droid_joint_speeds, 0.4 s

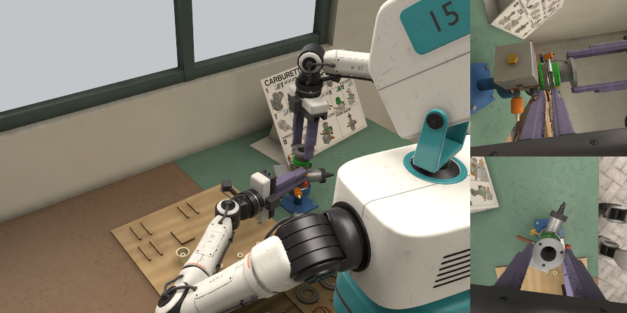R joints 107 6 -102 60 -70 90 -37, 544 -24 197, 0 0 -100, -100 0 0, 57. L joints 27 39 -45 98 -47 31 4, 502 -1 139, 33 -94 0, 1 0 100, 12. Torso joints 389. Base. Camera -437 557 914, 78 -30 -55, -36 -93 1

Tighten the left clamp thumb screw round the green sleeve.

[0.00, 0.00, 0.00, 0.00, 0.00, 0.00, 0.00, 0.63, 0.00, 0.00, 0.00, 0.00, 0.00, 0.00, 0.00, 1.00, 0.000, 0.000, 0.000, 0.000]
